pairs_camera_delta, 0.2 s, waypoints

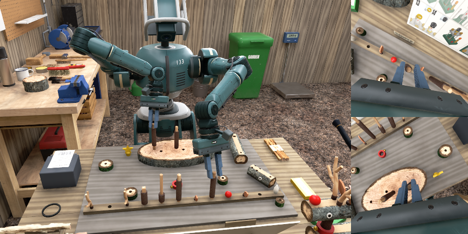R -91 33 1117, -6 100 4, -99 -7 14, 11. L 128 185 890, 14 99 8, -93 16 -34, 24. Base. Camera 1556, 1 -89 -46

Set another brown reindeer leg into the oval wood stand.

R: position x=+0 y=+9 z=+5 rotation rx=+0.0 ry=+0.0 rz=+0.0 grip=-11 | L: position x=+1 y=+2 z=+1 rotation rx=-0.1 ry=+0.0 rz=+0.0 grip=-24 | base forward=+0 left=+0 turn_left=+0.0
